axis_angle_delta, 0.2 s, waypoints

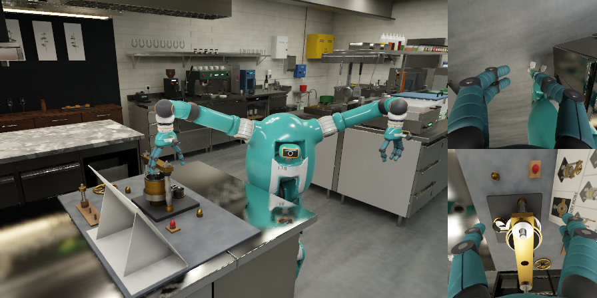R 403 -616 235, 0 -1 -100, 56 -83 1, 126, tips 0 -73 146, 12 72 147, -12 72 147. L 363 386 217, -1 0 -100, 27 -96 0, 40, tips 0 29 145, 12 -28 146, -12 -28 146. Base. Camera 1547 -525 658, -95 12 -30, 12 99 0

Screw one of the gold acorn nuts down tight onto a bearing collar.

right position: 0.0 0.0 2.0; rotation: 0.63 -0.71 0.32 0.3; gripper: 10.6; thumb: 0.0 1.2 0.0; index: 0.0 -1.0 0.0; middle: 0.0 -1.0 0.0
left position: 0.0 -0.1 0.0; rotation: 0.73 0.12 -0.67 0.7; gripper: 4.0; thumb: 0.0 0.0 0.0; index: 0.0 0.0 0.0; middle: 0.0 0.0 0.0
base: 0.0 0.0 0.0
